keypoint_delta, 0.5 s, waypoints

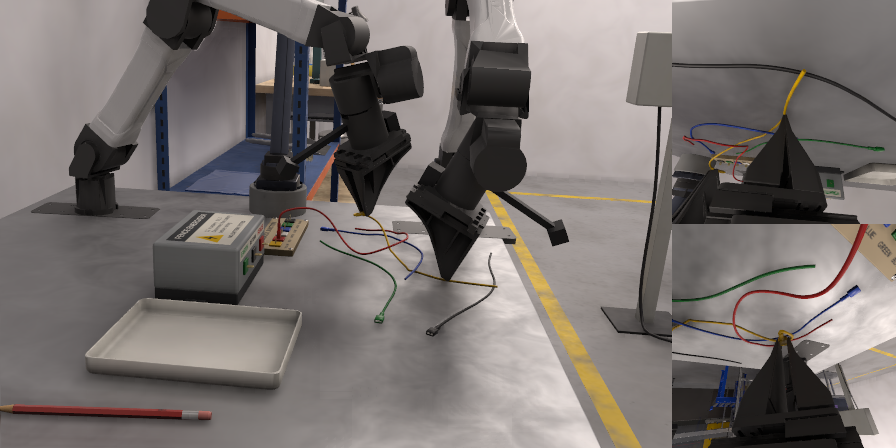R 53 248 946, 34 91 25, -58 0 81, 9. L 160 294 807, -40 91 15, -34 1 -94, 0. Camera 1168, 1 28 96, 100 -4 0

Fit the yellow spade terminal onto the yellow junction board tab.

R518494499493487553493488528 L480488473502499517505497516
